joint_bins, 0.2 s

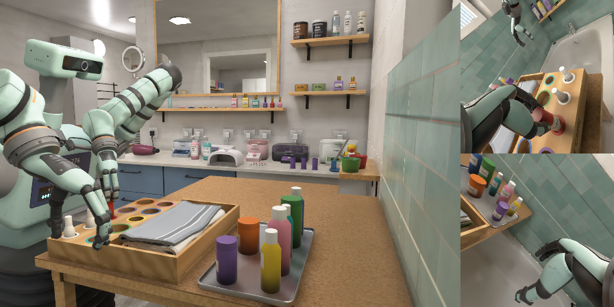R joints 108 101 -77 116 -116 79 -159, 530 -338 142, 0 0 -100, 100 0 0, 66, tips 13 0 104, 18 78 105, 3 78 105. L joints 148 45 -94 140 96 -67 122, 321 -41 98, 1 -1 -100, -82 57 -1, 19, tips 13 -22 104, 18 -55 106, 3 -53 105. Torso joints 145. Base. Camera 859 -653 307, -33 93 -14, 94 33 0

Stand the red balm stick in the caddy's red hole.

128 128 128 128 128 128 128 209 128 128 128 128 128 128 128 128 128 125 126 126 130 122 127 133 14 128 128 128 128 128 128 128 128 128 128 128 128 128
